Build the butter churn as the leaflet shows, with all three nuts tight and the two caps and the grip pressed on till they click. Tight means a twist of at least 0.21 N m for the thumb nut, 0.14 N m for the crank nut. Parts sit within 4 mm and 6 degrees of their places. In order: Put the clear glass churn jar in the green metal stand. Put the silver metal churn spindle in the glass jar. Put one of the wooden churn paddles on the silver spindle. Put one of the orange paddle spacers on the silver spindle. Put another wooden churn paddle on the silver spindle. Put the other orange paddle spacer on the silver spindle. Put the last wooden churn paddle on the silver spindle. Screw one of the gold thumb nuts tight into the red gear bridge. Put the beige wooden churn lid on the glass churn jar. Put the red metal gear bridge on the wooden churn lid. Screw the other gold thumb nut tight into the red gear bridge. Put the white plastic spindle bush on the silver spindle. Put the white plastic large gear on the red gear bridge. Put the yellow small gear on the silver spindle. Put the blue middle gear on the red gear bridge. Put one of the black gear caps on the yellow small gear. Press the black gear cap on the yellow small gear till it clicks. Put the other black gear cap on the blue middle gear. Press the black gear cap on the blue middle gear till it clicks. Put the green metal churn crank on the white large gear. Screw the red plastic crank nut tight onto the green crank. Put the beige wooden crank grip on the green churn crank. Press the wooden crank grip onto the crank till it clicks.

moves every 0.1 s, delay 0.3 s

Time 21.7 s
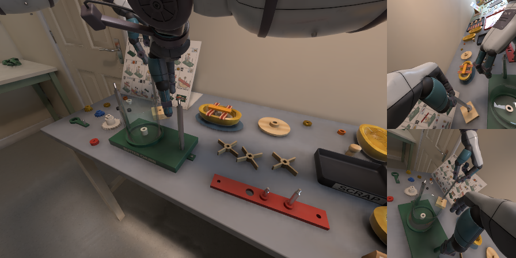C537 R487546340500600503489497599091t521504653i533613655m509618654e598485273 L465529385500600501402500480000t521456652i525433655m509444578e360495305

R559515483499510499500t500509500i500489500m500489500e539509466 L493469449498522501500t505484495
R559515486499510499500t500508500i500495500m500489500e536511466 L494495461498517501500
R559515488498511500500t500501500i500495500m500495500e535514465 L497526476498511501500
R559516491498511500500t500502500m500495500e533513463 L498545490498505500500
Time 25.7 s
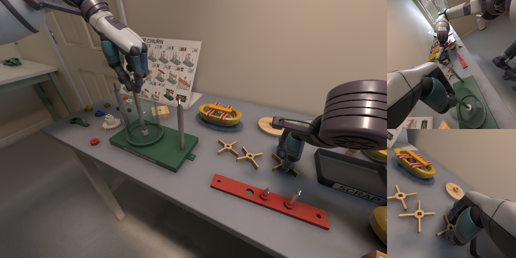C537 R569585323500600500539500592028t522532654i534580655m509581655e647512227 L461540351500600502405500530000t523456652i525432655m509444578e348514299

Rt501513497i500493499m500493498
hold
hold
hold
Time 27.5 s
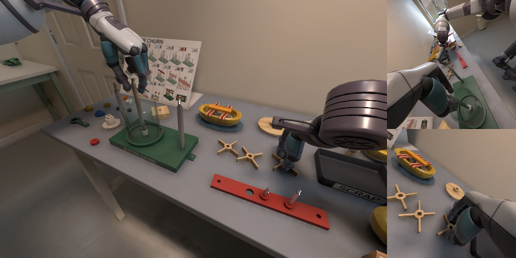C537 R569585323500600500539500592025t522534653i533579655m510580654e647512227 L461540351500600502405500530013t522466652i523420654m509446584e348514299

L497465505
L492469512m500500502
L488478520m500500502
L488486519
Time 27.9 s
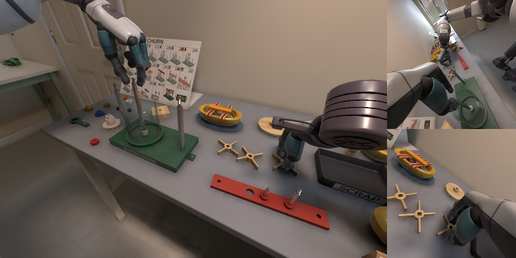C537 R569585323500600500539500592025t522534653i533579655m510580654e647512226 L461534351500600502405500530011t522464653i523419655m509446590e349510299

L491491514
L496495506
hold
hold
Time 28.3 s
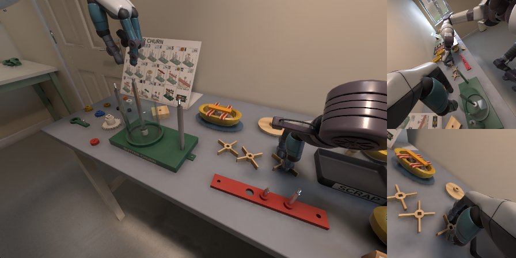C537 R569586323500600500539500592025t522534653i533579655m510580654e647512226 L457523358501600502405500530012t521464653i523419655m509446593e352504300

hold
hold
Lt500505501i499493502
Lt500520503i499477503
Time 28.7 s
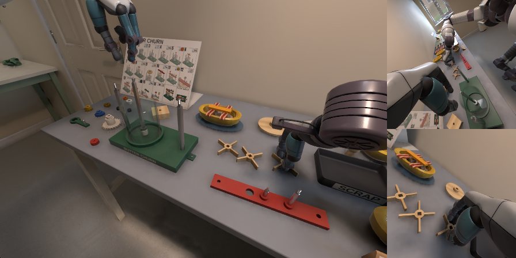C537 R569585323500600500539500592025t522534653i533579655m510580654e647512227 L456522360500600502405500530012t521464653i523419655m509446593e352504300

Lt500535501i498464500
Lt501539498i500465497
L500500501t500530496i500474495
hold
hold
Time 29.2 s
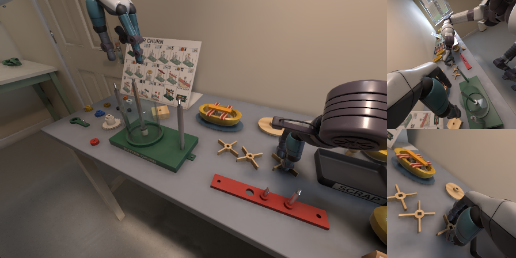C537 R569585323500600500539500592025t522534653i533579655m510580654e647512227 L456522359500600502405500530053t521491656i521389657m509446593e352504300

hold
hold
hold
hold
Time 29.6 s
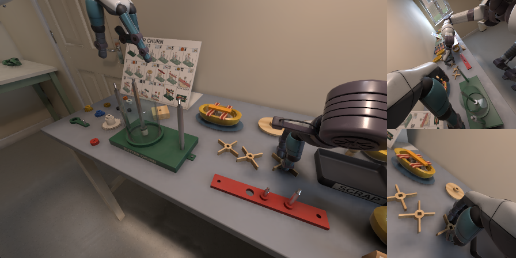C537 R569585323500600500539500592025t522534653i533579655m510580654e647512227 L456522360500600502405500530085t521514652i522370653m509446593e353503300

R500488501 L497504505500494500500t501493501i500509502
R498475502 L493508512500486499500t501490501i500513502
R490462506500498500500e493479503 L488512518500478499500t500488501i500514501
R480455511500496500500e488475511 L486515521500473499500t500490500i500511500
R466458520500493500500e481473524 L485516524500471499500t500490500i500510500
R456466527500491500500e475478536 L486516525500470499500t500489500i500510498
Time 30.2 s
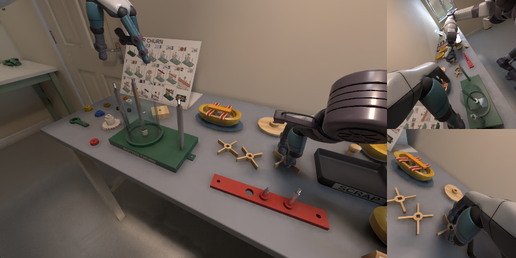C537 R568581323500600500539500592025t522534653i533579655m510580654e647510226 L454523362500600502402500521074t522507653i522379654m509446593e351506300

R450472531500490500500e470481542 L486516525500469499500t500490499i500510493
R449475531500489500500e469485541 L486516524500469500500t500490493i501510487
R447475529500489500500e468486539 L486515523501469500500t502489485i503509484
R447475527500489500500e466486537 L487515523501469499500t502490482i503509488
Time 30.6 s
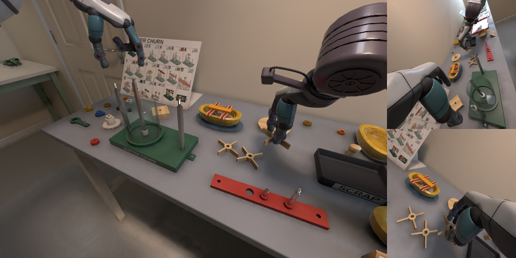C537 R556564331500600500530500595025t522534653i533579655m510580654e640500236 L449530372500600501402501480054t522494653i522394654m509446593e346515297

R446474524501489500500e464487535 L486515522501469499500t502494487i502509494
R445474521501489501500e465488531 L486515523501469499500t500494494i501509499
R443474517501489501500e464488529 L486515523501469499500t500492498i501505500
R442474513501489501500e463488527 L486515523501469499500t500496501i500500499
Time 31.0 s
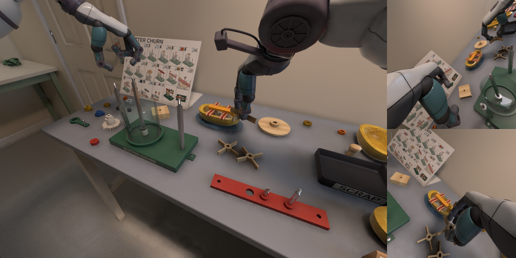C537 R534553344501600499514501599025t522534653i533579655m510580654e625493253 L443536382500600500421500439031t524479639i525408637m509446593e344523295

R441475508500489501500e462489525 L486515524501469499500t500500499i500502499m500500498
R441475505500489500500e461489523 L486515524502469499500t500501500i500501500m500500499
R441475502501489500500t502513497m499493497e462489520 L486516524502469499500t500497500m500500501
R440475499501489501500e461489518 L485516524502469499500t500496500m500500501
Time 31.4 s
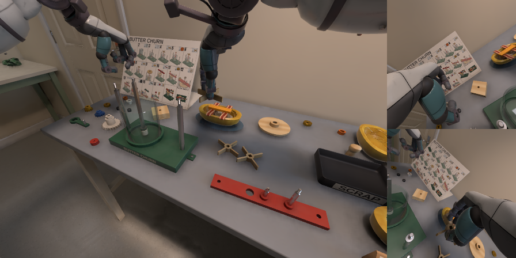C537 R510542351500600500498501600025t522534653i533579655m510580654e609487266 L437543391502600500455501411020t524471633i526416635m509446593e343525294

R441475497500489501500e460490517 L485516524501469498500
R442476497500489501500e459491516 L486515523501469498500t500497499i500504499m500500498e512479511
R446481497501490501500e461494514 L486515523502469499500t500499500i500500501m500499500
R454489498501492501500e467498512 L486516523502469499500i500501500m500500501
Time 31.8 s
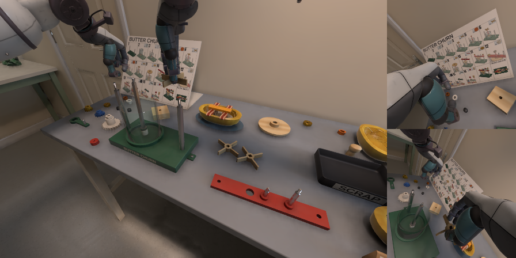C537 R484531353501600499482501598025t522534653i533579655m510579654e592482275 L431549402503600502499502400018t524469634i526417635m509446593e345520296

R472502499500495501500 L487515523502470498500i500498500m500500501
R490512500 L487514522502470498500i500499500
R500512500 L487515522502469498500t500499500
R502505500 L487515523502469498500
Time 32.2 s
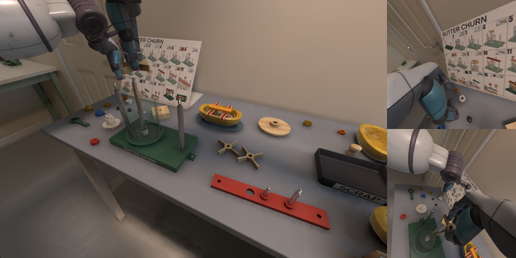C537 R462522352500600500468500595025t522534653i533579655m509579654e575479281 L425556412505600505542503409015t524467633i526418635m509445593e351511302

L487515523502469498500
L486517523502470498500
L486522522502472499500
L488526520502475499500
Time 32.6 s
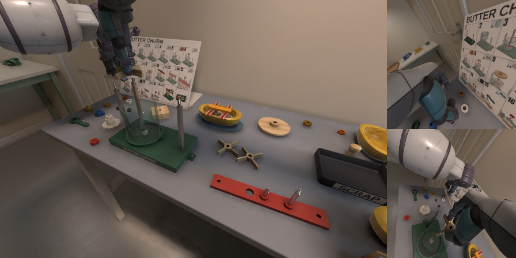C537 R459526351500600500466500594025t522534653i533579655m509579654e574481283 L419562422506599510577502437015t524467633i526417635m509446593e361501310

L493525513501484500500
L497520505501494500500
L499511500
hold
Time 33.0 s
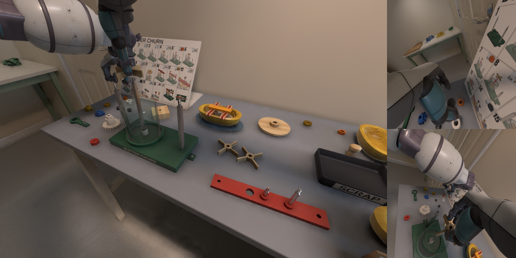C537 R459526351500600500466500594025t522534653i533579655m509579654e574481283 L414572431504599515596500473015t524467633i526417635m509446593e375497320

hold
L501500500
hold
hold
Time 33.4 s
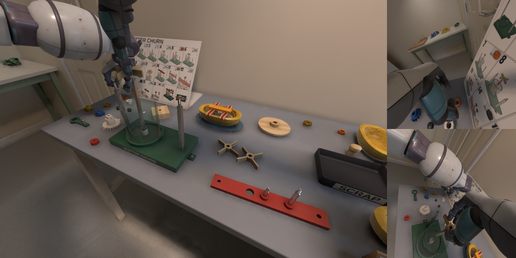C537 R459526351500600500466500594025t522534653i533579655m509579654e574481283 L413577432503599516598500479015t524467633i526417635m509446593e377498322

R500501504498497500500 L501510500500501500500
R500502508496494500500 L501521501500502500500
R501505510496494500500 L501531502499503500500
R500507508497495500500 L501533502
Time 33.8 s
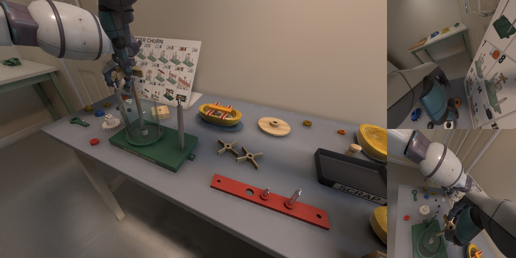C537 R459526351500600500466500594025t522534653i533579655m509579654e574481283 L413577432503599516598500479015t524467633i526417635m509446593e377498322

R500509503 L500526500
R500510499 L500516499501500500500
R500511498e503502500 L500507499
R500513499e503502500
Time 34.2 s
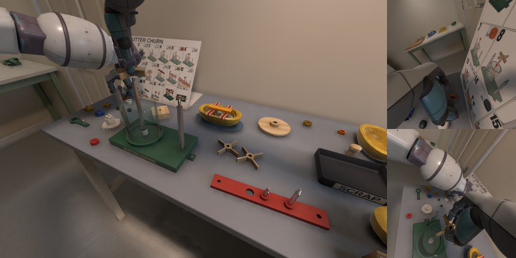C537 R459528354500600494459505591025t522534653i533579655m509579654e573486285 L414588433504599514597500476015t524467633i526417635m509446593e378502324

R500520499e504508502 L500501500
R500528499e504512504 Lt500501500
R500533499e505513504
R500534499e505513504
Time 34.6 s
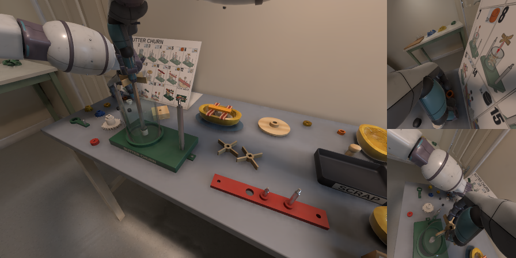C537 R459533355500600494458505591025t522534653i533579655m509579654e574488286 L414593433504599515597500476015t524466633i526417635m509446593e378503325

R501528499e504512504 Lt500501501e499503500
R501519499e503508502
R500510499
hold
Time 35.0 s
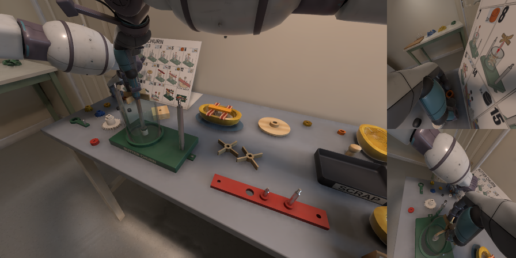C537 R459546354500600494458505591025t522534653i533579655m509579654e576493288 L414593433504599515597500476015t524467633i526417635m509446593e378503325

hold
hold
Lt499497500i500503500
Rt501514497i500494498m499494498 Lt500495500i501505500
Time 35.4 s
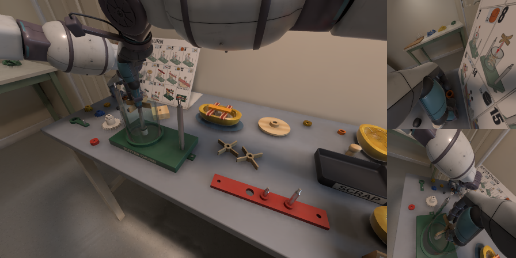C537 R459551353500600494458505591025t522534653i533579655m509579654e577495288 L414593433504599515597500476015t524467633i526417635m509446593e378504325

hold
Li500505500
Li500505500
Lt500504500i499500500
Lt500501499i500501499m500500499
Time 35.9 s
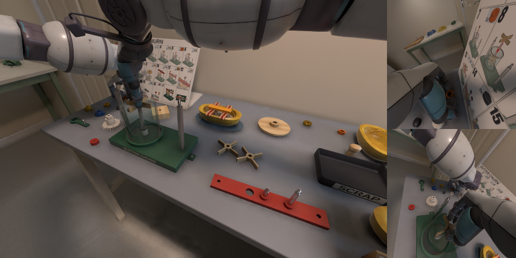C537 R459551353500600494458505591025t522534653i534579654m509579654e577495288 L414593433504599515597500476009t524463633i526421635m509446593e378504325

Lt500498499i500503498m500501496
Lt500494499i501506498
Lm500500496
Lt501495498i501505498m500500496
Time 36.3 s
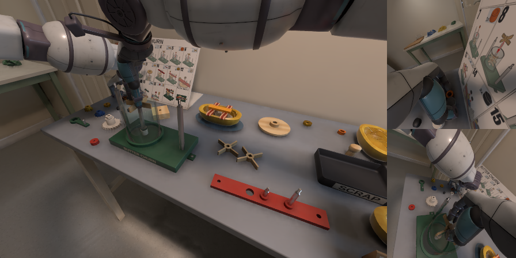C537 R459551353500600494458505591025t522534653i534579654m509579654e577495288 L414593433504599515597500476010t524464633i526423635m509446593e378504325

Lt501494498i501506498m500500496
Lm500500496
Lt500496499i501505498m500500496
Lt500498500i500503499m500500496
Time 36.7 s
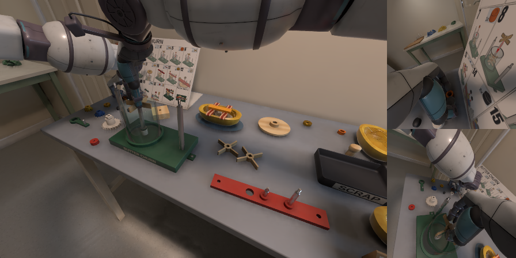C537 R459551353500600494458505591025t522534653i534579654m509579654e577495288 L414593433504599515597500476006t524462632i527425635m509446587e378504325

Rt500507498i500497499m499497499 L500499500m500499497
Rt500501500i500499500m500499500 L500497500m500499499
Rt500499500i500501500m500501500 L500495500m500499501
L500494500
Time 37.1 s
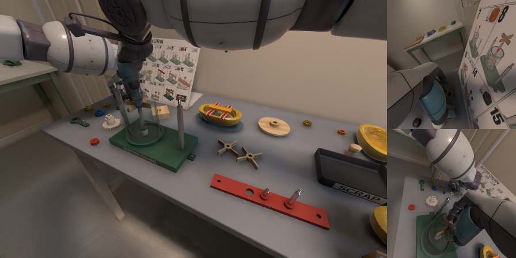C537 R459551353500600494458505591025t522534653i534579654m509579654e577495288 L414593433504599515597500476006t524462633i527425635m509446582e378504325

Rt500499500i500501500m500501500 L500494500
Ri500501500m500501500 L500494500
Rt500496500i500506500m500506500 L500494500
Rt500495500i500508500m500507500 L500494500
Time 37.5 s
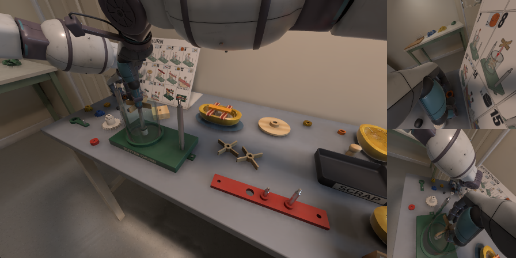C537 R459551353500600494458505591028t522532653i534580654m509581654e577495288 L414591433504599515597500476007t524463633i527425635m509445582e378503325

R500493500t500498500i500505500m500505500 L500494500
R500481500m500501500 L500494500
R500465500 L502483497500502500500
R500451500t500501500e495478492 L506463493500506500500
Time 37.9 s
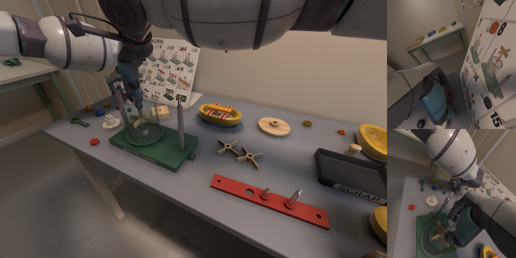C537 R459551353500600494458505591037t521528653i534586654m509586655e577495288 L414588433504599515597500475008t524463633i527425635m509445582e377502324

R511456500500502500500e503478489 L512448486500512500500
R531479501501507500500e520486486 L519446476500519500500
R549506502501511500500 L526454470500525500500
R558524503501513500500 L530465468499529500500t501496498m500500499
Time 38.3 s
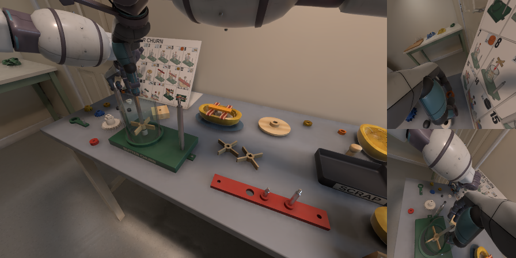C537 R459538353500600494458505591039t522528653i534587654m509587655e575490286 L415580431504599515596500472008t524463633i527425635m509445582e375500321

R560532502501514499500e543508482 L531475468499531500500t501495498i501504498m500500498
R559533499501514499500e541507480 L530481467499531500500i501505498
R558532493501514499500e542507477 L529482464499531499500t500494498m500500498
R558532488501514499500e541509476 L528482463499532499500i501506498
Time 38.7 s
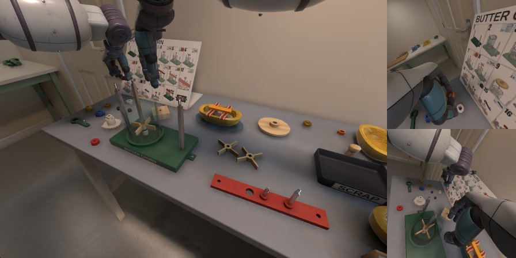C537 R477537354499600496471504596038t522529653i534587654m509587655e588488281 L425561420509599513581501441007t524463633i527425635m509445582e363499311

R558532484501514499500e540509474 L527483462499532499500
R556533480501514499500e538510473 L525484462499532499500t501494498
R552531478501513499500e535510473 L524483461499532499500
R547528479500511499500e530510475 L522483459499531500500
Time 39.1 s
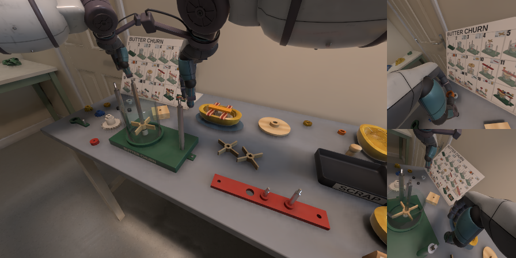C537 R502551352499600498492502600038t522529653i534587654m509587655e606492271 L437552405513599508546501411007t524462633i527425635m509445579e352508302

R536525484500509499500 L520482458499531499500
R520523491500505499500 L519484458499532499500
R507517497 L517484459499532499500
R501508500499501499500 L516484459498532500500
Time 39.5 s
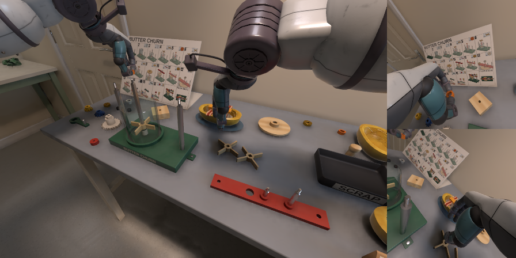C537 R524564343499600500511500599038t522529653i534587654m509587655e622497259 L447544387515599501502501400007t524462633i527425635m509445579e346519296

L516484458498531500500
L516483458498530499500
L514489465498525499500
L509498477499517500500
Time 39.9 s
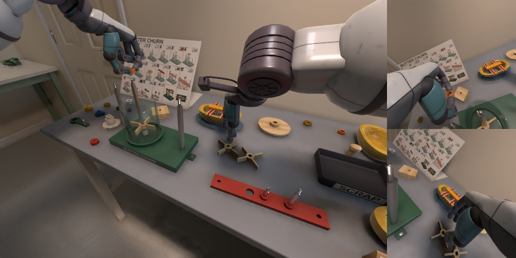C537 R530571340500600500516500599038t522529653i534587654m509587655e625500257 L455537369513599494458501409007t524462633i527425635m509445579e343526293

L505504489499509500500
hold
Lt501496499i500505498m500499499
L500500500t501498500i500503499m500499500
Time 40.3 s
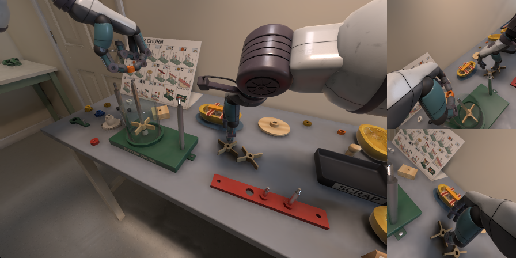C537 R529571340500600500516500599038t522529653i534587654m509587655e625500257 L460532354510599490429501430007t524462633i527425636m509445579e342526293

L500500499499500499500m500500502
Lt501497499m500501503
hold
R500505500t500497500i500503500m500504500 L500502499
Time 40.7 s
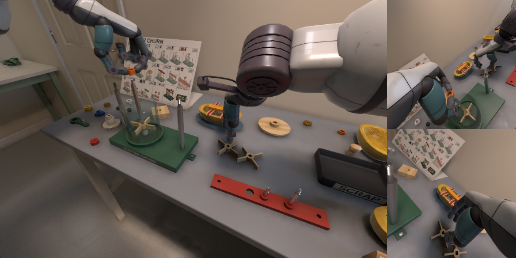C537 R529571340500600500516500599038t522529653i534587654m509587655e625500257 L460533353510599489427500432007t524462633i526425636m509444579e342527293

R500514499t500496500i500504500 L500506496500500498500
R501523499e500510504 L500509495500500497500
R500529500500501500500e501512505 L500510497
R500527500e501513505 L500510499
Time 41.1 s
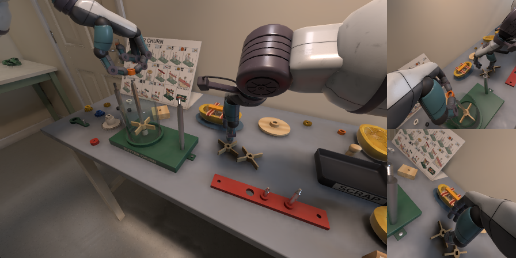C537 R529571340500600500516500599039t522528653i534588655m510588655e625501257 L460533353511599488427500432007t525463633i526425636m509445581e342528293

R500521499e499511505 L500510500
R500513499 L500514500
L500519500
L500525500
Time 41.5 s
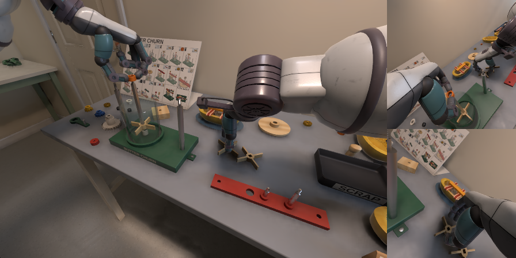C537 R530582340500600500517500599046t521525653i534591655m510591655e625506259 L460538352514598488427502432007t525463633i526425636m509445581e341534292

L500529500
L500527500
L500521500
L501512499
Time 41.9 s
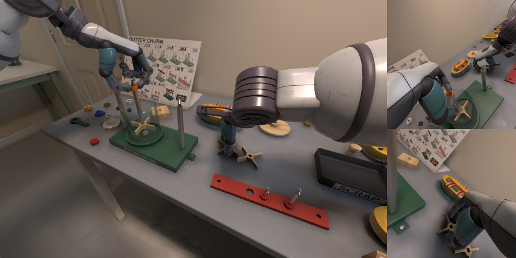C537 R530585340500600500517500599046t521525653i534591655m510591655e625507260 L460545352514598488427502432007t525463633i526425636m509445581e341539291

L500505499
hold
hold
hold
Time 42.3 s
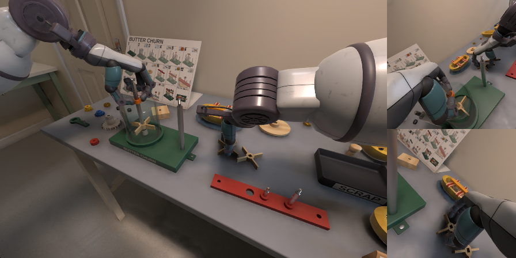C537 R530585340500600500517500599046t521525653i534591655m510591655e625507260 L460554351514598488427502432007t525463633i526425636m509445581e340546290

Rt500502500m500499500
Rt500505500i500496500m500496500
Rt500506500i500495500m500495500
Rt500505500i500495500m500495500
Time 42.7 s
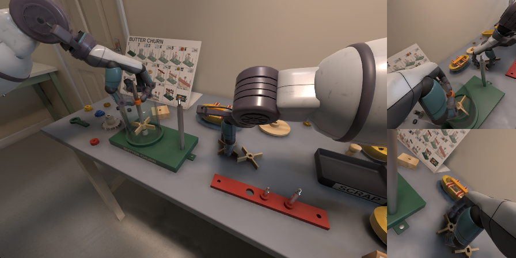C537 R530585340500600500517500599046t521525653i534591655m510591655e625507260 L460554351514598488427502432007t525463633i526425636m509445581e340546290

Rt500504500i500495500m500495500
Rt500504500i500495500m500495500
Rt500504500i500495500m500495500
Rt500504500i500495500m500495500
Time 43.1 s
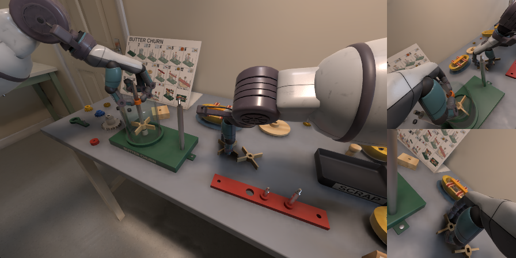C537 R530585340500600500517500599034t522531653i534586655m509586655e625507260 L460554351514598488427502432007t525463633i526425636m509445581e340546290

Rt500503499i500499499m499499499
Rt500508498i499498499m499497498
Rt501514496i499495498m499495497
Rm500494498
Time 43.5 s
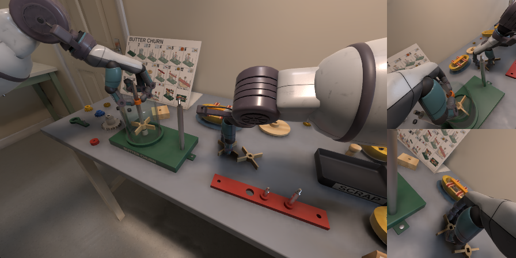C537 R530585340500600500517500599028t522533654i534581655m510581655e625507260 L460554351514598488427502432007t525463633i526425636m509445581e340546290

Rt501513497i500493499m500494498
hold
hold
Lt500497499m500500501
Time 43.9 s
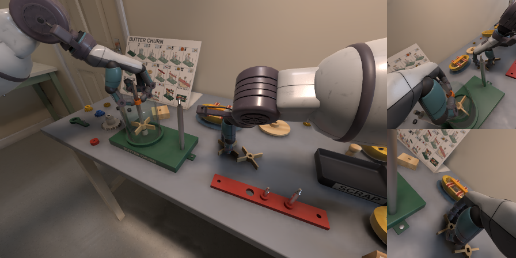C537 R530585340500600500517500599025t522536653i533582654m509581654e625507260 L460554351514598488427502432007t525463633i526425636m509445581e340546290

R500498500 Lt500499499i500502499
R500496500 Lt500501500i500500501m500500499
R500494500 Li500499500m500500499
R500494500
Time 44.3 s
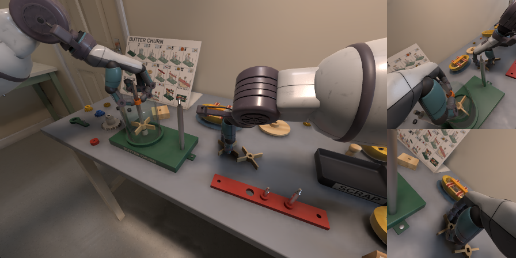C537 R530585340500600500517500599025t521535653i533581655m510581654e625507260 L460554351514598488427502432007t525463633i526425636m509445582e340546290

R500495500 Lt500501500i500499499
R500495500 Lt500502500i500498500
R500495500 Lt500507501i499494499m500500501
R499494500 L500498500t500505500i499493500m500501506
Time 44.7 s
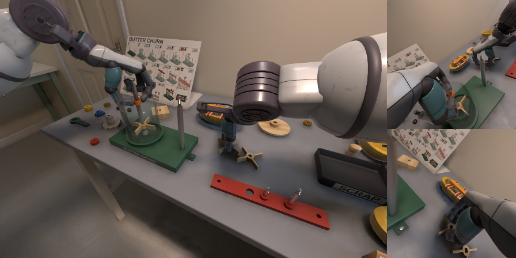C537 R530583340500600500517500599025t521535653i533581655m510581654e625506260 L460554351514598488427502432009t525464633i526424636m509445581e340546290

R499495500 L500489500t500501500m500500507
R499492501 L500477500i500498500m500500507
R496476502500499500500e497484497 L500462500t500498500m500500506
R489458504500497500500e491474498 L500455503
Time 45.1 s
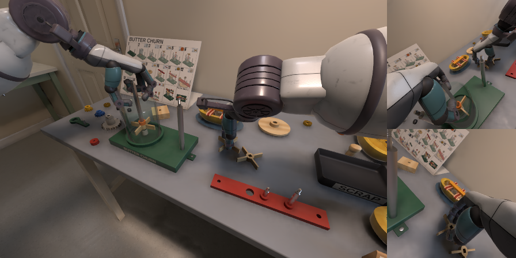C537 R529581340500600500517500599025t521535653i533581655m510581654e625505259 L460554351514598488427502432018t525470634i526417636m509446585e340546290

R478448508500495500500e484473504 L498465518501499501500
R469450512500493500500e477476511 L496485536502498503500m500500501
R460457517500491500500e473479516 L495506551502498504500
R455463520500490500500e469483520 L493518557503498503500
